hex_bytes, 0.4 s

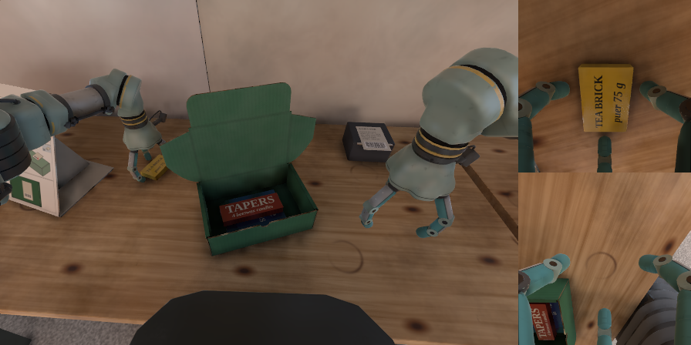R 245 373 267, 0 100 0, -21 0 -98, 88, tips 0 -52 147, 44 26 146, -45 26 146. L -310 501 531, 0 100 0, 99 0 13, 90, tips 0 53 147, 46 -26 146, -46 -26 147. Base. Head 2 45. Camera 521, 0 71 71, 100 0 0

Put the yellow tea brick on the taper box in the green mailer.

80080080080080080060B8008008008008008008008008008027FF8198008008006B28007CF7F37C78207FF829825800800800800800800
